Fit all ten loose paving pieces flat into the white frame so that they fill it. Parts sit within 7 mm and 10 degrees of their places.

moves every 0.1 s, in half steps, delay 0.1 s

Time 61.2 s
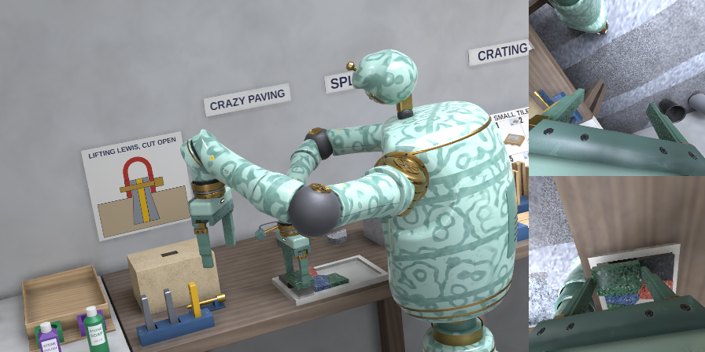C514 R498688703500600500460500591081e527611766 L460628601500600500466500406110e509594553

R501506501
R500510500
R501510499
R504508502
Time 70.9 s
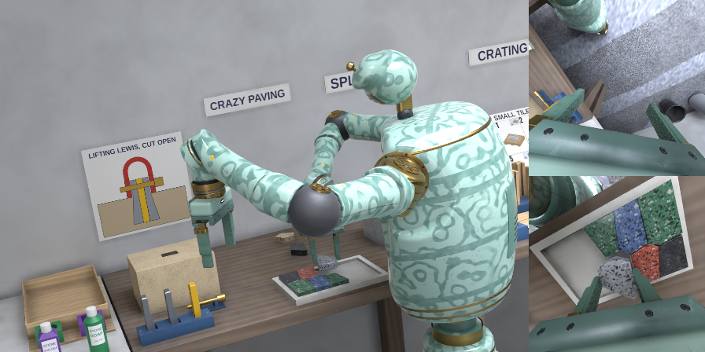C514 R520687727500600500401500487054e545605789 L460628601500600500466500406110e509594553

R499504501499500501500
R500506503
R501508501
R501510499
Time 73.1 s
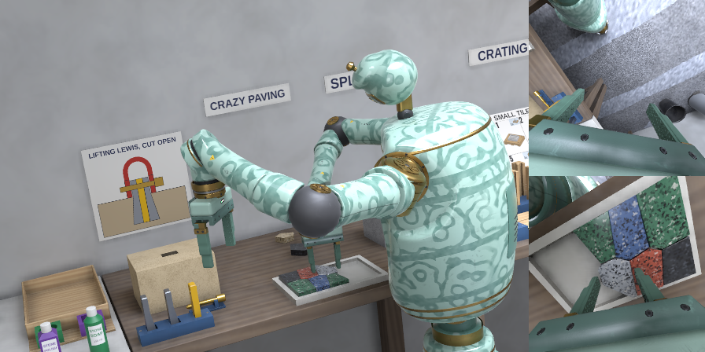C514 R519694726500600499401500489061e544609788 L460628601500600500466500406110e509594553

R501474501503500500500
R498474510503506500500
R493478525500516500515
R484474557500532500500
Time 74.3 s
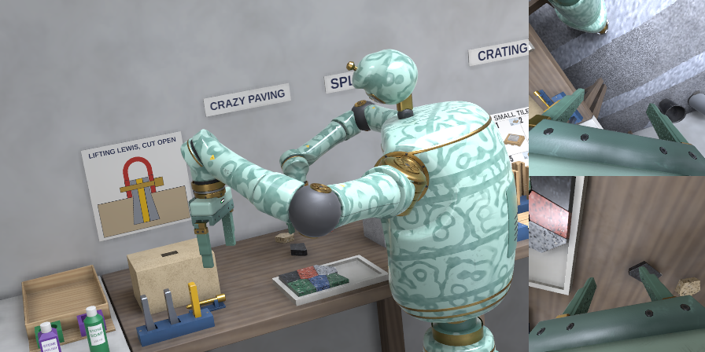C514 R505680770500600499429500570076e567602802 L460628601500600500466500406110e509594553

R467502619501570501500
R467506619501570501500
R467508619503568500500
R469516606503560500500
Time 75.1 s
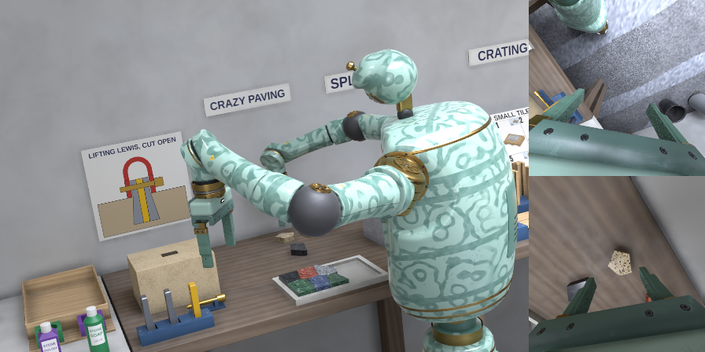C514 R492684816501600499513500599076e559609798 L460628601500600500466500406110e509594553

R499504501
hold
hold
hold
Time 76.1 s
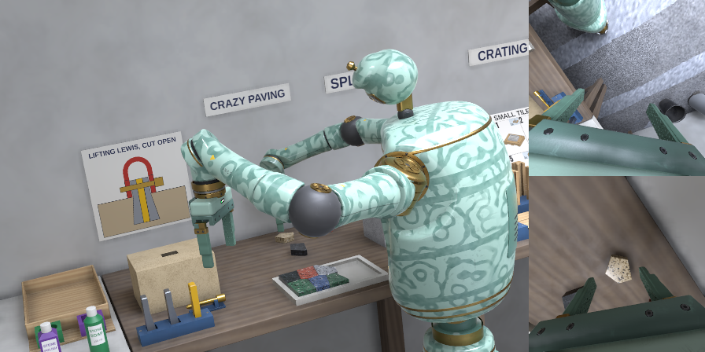C514 R490690816500600500516500599076e557613797 L460628601500600500466500406110e509594553

R500534500
R500522500
hold
hold
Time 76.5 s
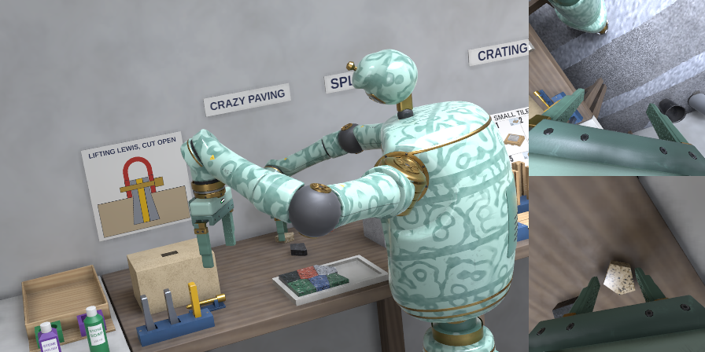C514 R490698817501600500516500599063e555617795 L460628601500600500466500406110e509594553

hold
R501500501
hold
hold
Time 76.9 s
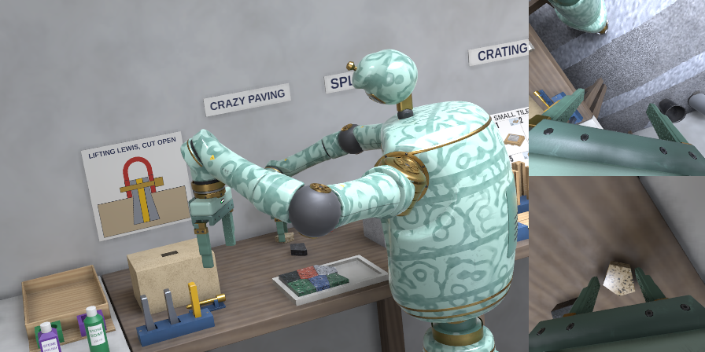C514 R490698817500600500516500599063e555618795 L460628601500600500466500406110e509594553

hold
R501498499500500500460
R501498499500500500460
R500498500500500500460
R500500500500500500490
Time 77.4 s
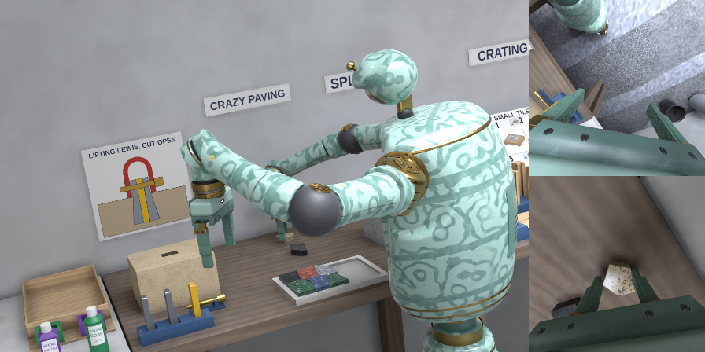C514 R490698817500600500516500599050e555617795 L460628601500600500466500406110e509594553

R501500499500500500490
R501500499500500500490
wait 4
R500490500
R500482500
R502474496501494501500
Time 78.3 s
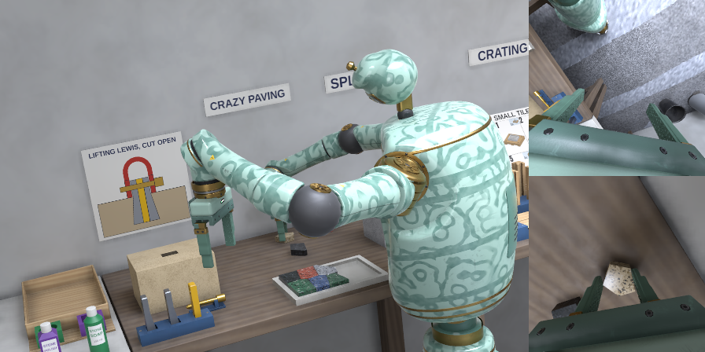C514 R490698816500600500516500599050e555617795 L460628601500600500466500406110e509594553

R504470483500484500500
R508464461500464500500
R509458441500444500500
R511462423499430499500
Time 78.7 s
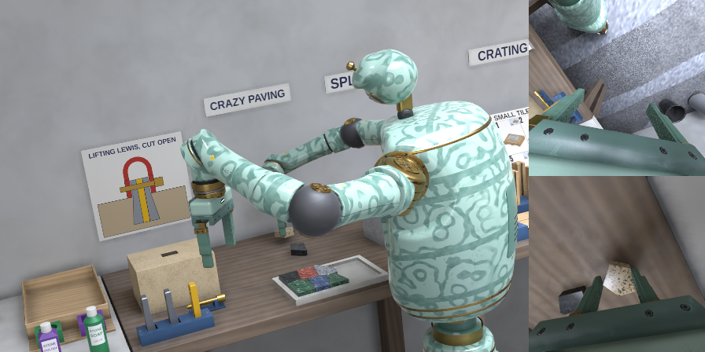C514 R491691812500600500501500600050e559613798 L460628601500600500466500406110e509594553

R513468413499420499500
R513476410499416499500
R513480410499414499500e500474500
R513486410499414499500
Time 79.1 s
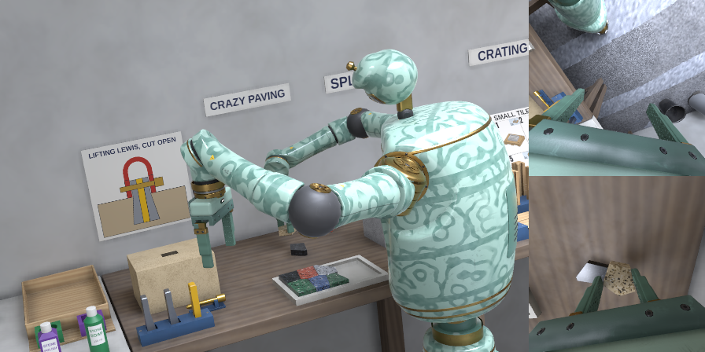C514 R494684794500600501446499584050e563607800 L460628601500600500466500406110e509594553

R513490410499414499500
R512496409499414499500
R510498410499416499500
R511500414499420499500
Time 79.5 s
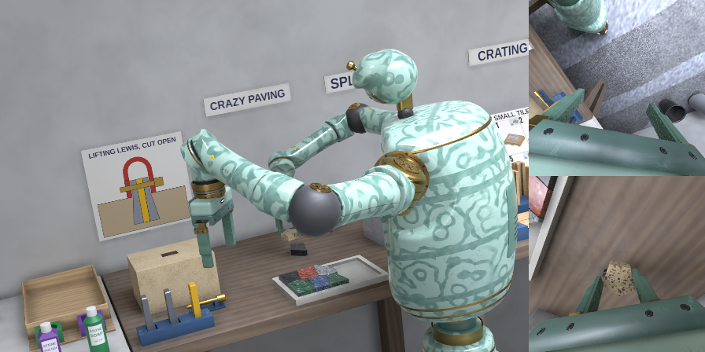C514 R497682775500600500406500533050e561603799 L460628601500600500466500406110e509594553

R513500421499426499500
R510502440500444500500
R506502462500464500500
R504500480500482500500
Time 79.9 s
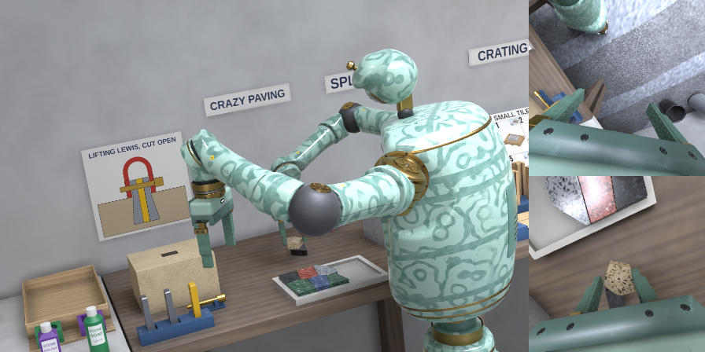C514 R500683758500600501402500480050e556601796 L460628601500600500466500406110e509594553

hold
hold
hold
B496500498
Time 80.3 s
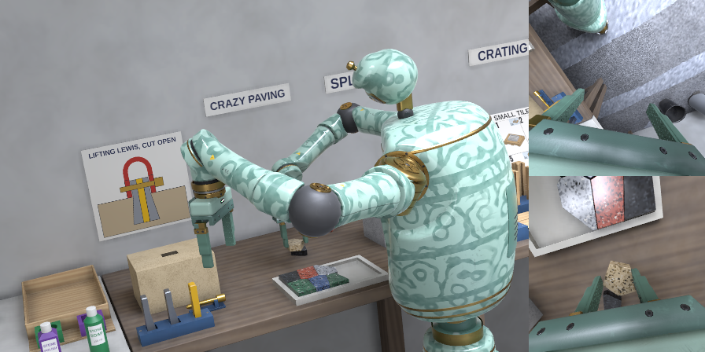C514 R500683756500600501404500472050e555601795 L460628601500600500466500406110e509594553

B484499493
B472497487
B470497486
B478498490
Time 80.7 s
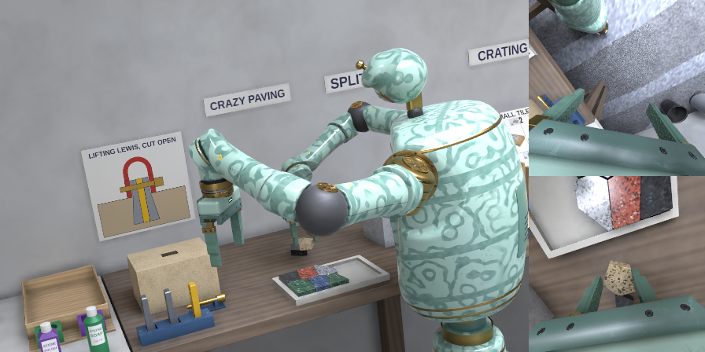C514 R510683756500600501403500475050e563601795 L466628602501600500464500407110e513594553

hold
hold
hold
hold
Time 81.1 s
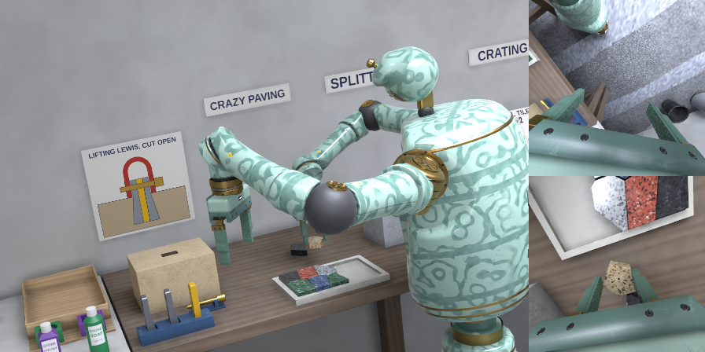C514 R515683756500600501403500476050e571601794 L468628603501600500463500407110e516594553

hold
hold
hold
R508496490500488500500
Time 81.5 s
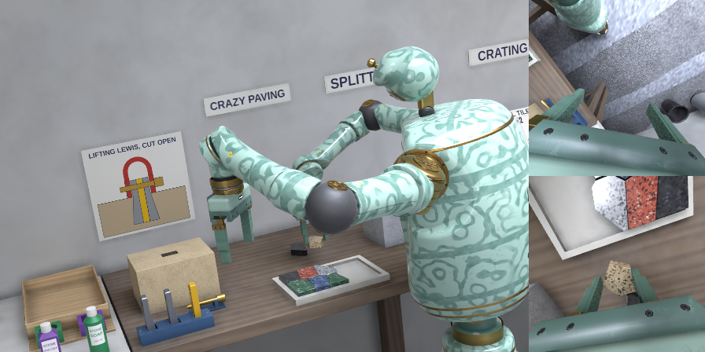C514 R515683756500600501403500476050e571601794 L469628603500600500463500407110e516594553

R515494478500472500500
R526492463500450500500
R535492449499430499500
R541494441499420499500
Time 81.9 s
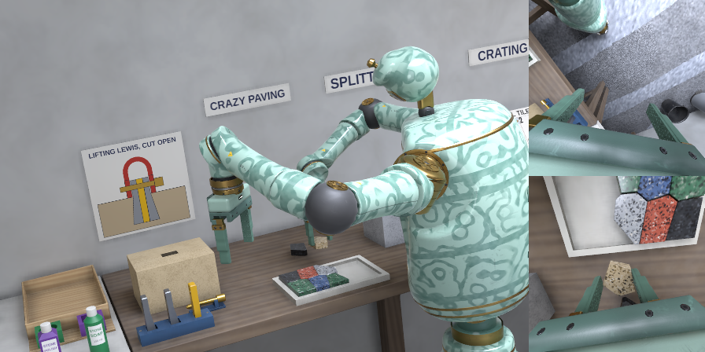C514 R519682750500600501414500449050e571600794 L469628603500600500463500407110e516594553

R543498437499418499500
R544502436500416500500
R541508438500418500500
R537516445499426499500
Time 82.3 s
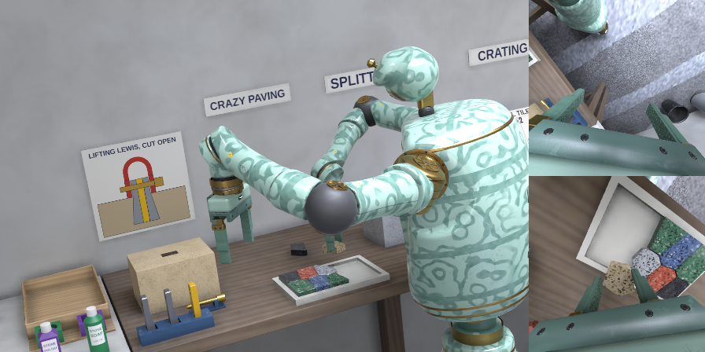C514 R529682737500600500462500408050e568597791 L469628603500600500463500407110e516594553

R531522456499438499500
R520522471500460500500
R511520485500482500500
R506510495500494500500
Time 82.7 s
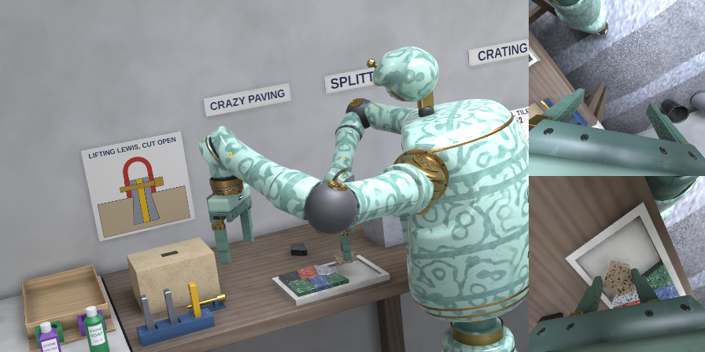C514 R535687728500600500500500400050e562597787 L469628603500600500463500407110e516594553

hold
hold
hold
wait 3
R500502500
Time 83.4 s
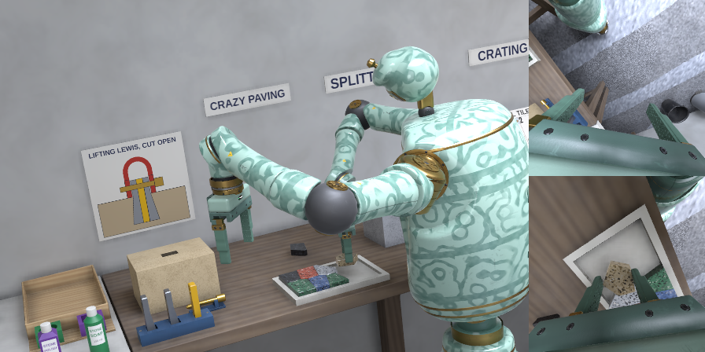C514 R535688728500600500502500400050e561598787 L469628603500600500463500407110e516594553

R501506501499500499500
R503508500
R503508500
R500510500
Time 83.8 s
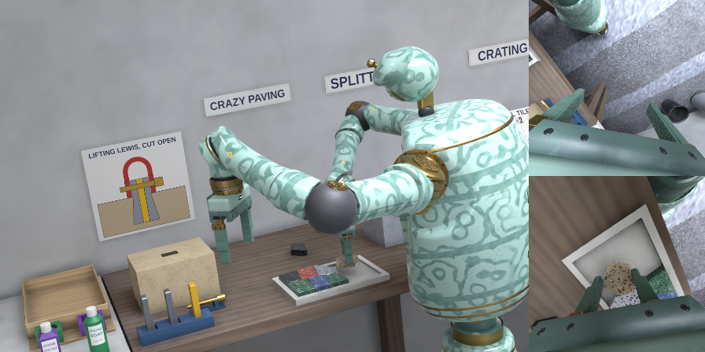C514 R535690728501600499502499400050e561599787 L469628603500600500463500407110e516594553

R500510500
R500510500
R499508499
R499508499
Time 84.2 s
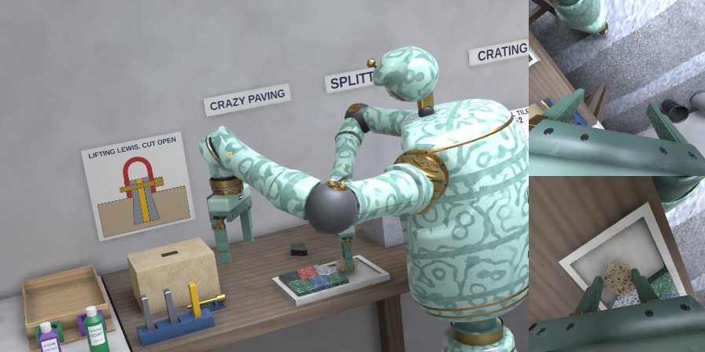C514 R535692728501600499502499400050e560601786 L469628603500600500463500407110e516594553

R500508500
R500510500
R497510500
R497506500
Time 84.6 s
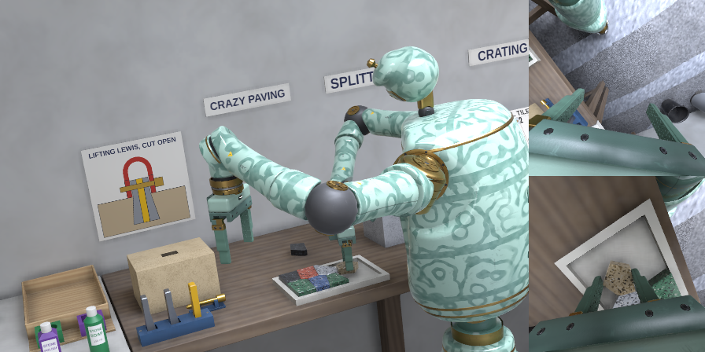C514 R535695728501600499502499400050e560602786 L469628603500600500463500407110e516594553

R500502500
R500502500
R500502500
R501502499
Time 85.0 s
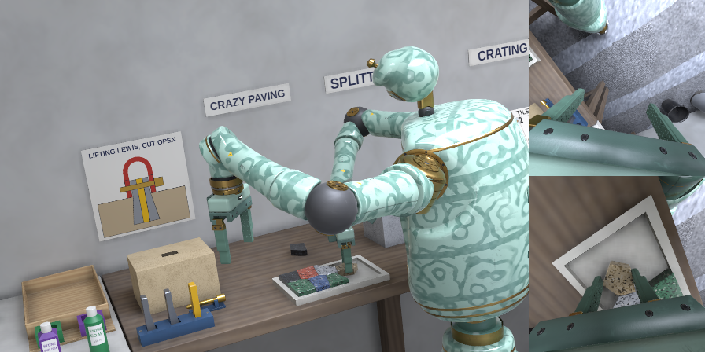C514 R534696728501600499502499400050e559603786 L469628603500600500463500407110e516594553

hold
R501502499
hold
R500498500500500500500
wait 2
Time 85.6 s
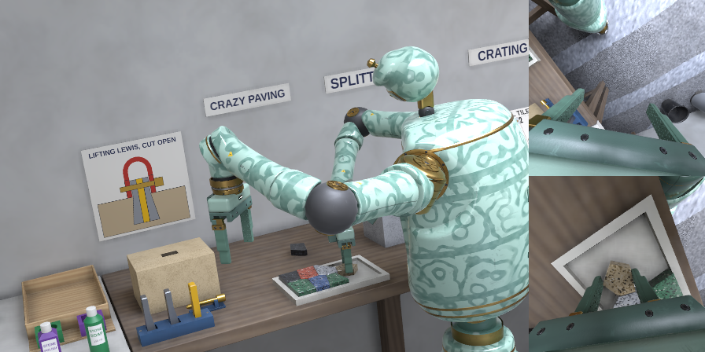C514 R534696728500600499501499400050e559603786 L469628603500600500463500407110e516594553

hold
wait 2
R503500500500500500510
R503500500500500500508
hold
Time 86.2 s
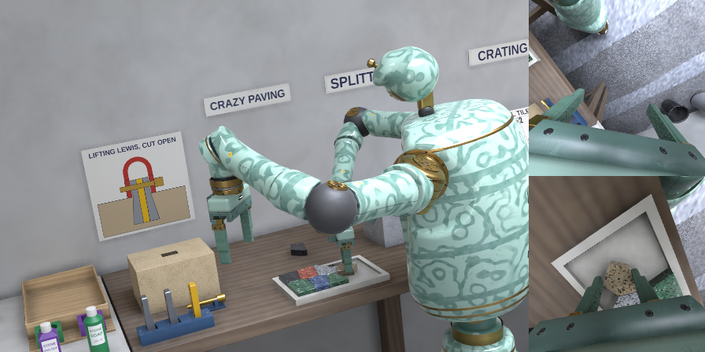C514 R534696728500600499501499400052e559603786 L469628603500600500463500407110e516594553

hold
hold
hold
R500484500
R499468501501502501500
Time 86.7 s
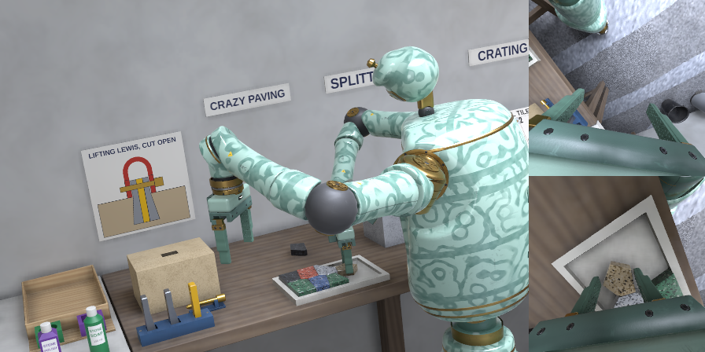C514 R534695728501600499501499400058e559603786 L469628603500600500463500407110e516594553

R495468510501508501500
R489474524500518500513
R473470554500536500500
R460466582500556500500
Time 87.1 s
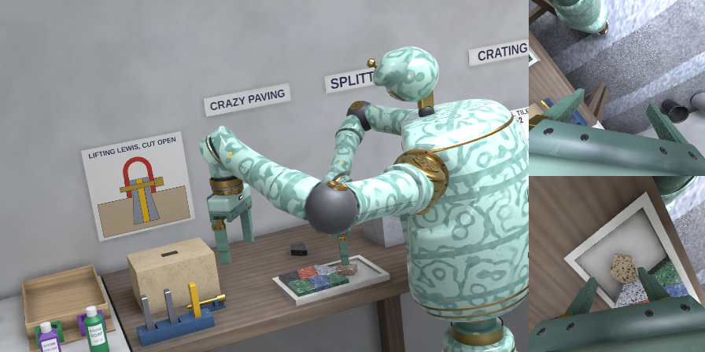C514 R532689732500600500491500400071e562599788 L469628603500600500463500407110e516594553

R451468598500570500500
R445474606500576500500
R442480612500580500500
R443484613500580500500
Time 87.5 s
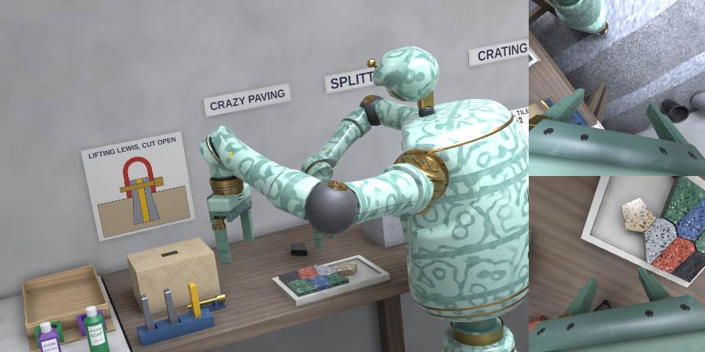C514 R520682754500600499441500420071e572597794 L469628603500600500463500407110e516594553

R443492613500580500500
R443500610503580500500
R448510601503572500500
R457518584501560501500
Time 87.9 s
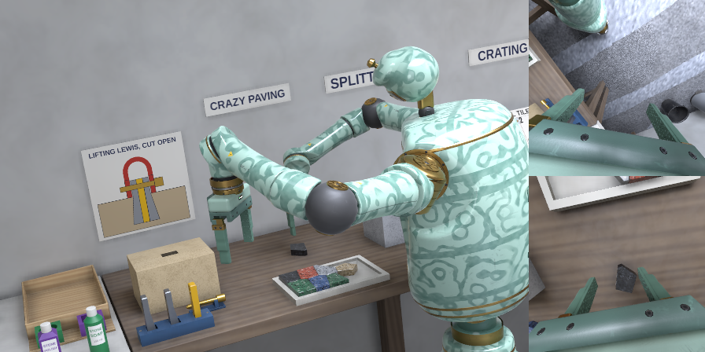C514 R507681778501600499405500468071e574600795 L469628603500600500463500407110e516594553

R473522554501538501500
R487520525503518500500
R495512507
R499504501
